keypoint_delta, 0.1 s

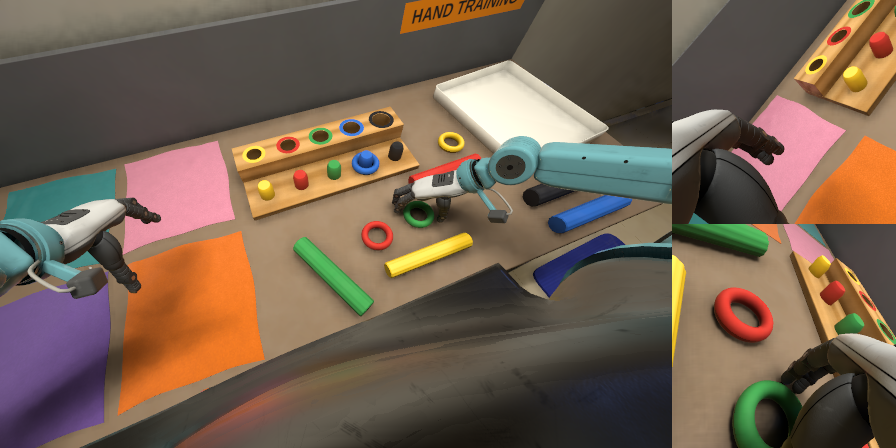R 197 522 321, 0 100 0, -95 0 30, 87, tips 15 -4 125, 21 98 125, 4 99 125. L -306 375 163, 0 100 0, 12 0 -99, 96, tips 15 12 123, 21 -106 124, 4 -106 125. Base. Head -22 61. Camera 1338, 0 87 49, 100 0 0

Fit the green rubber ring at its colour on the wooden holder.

R500500500496501501504500499t500501499i500496500m500497500 L500500500i500500500
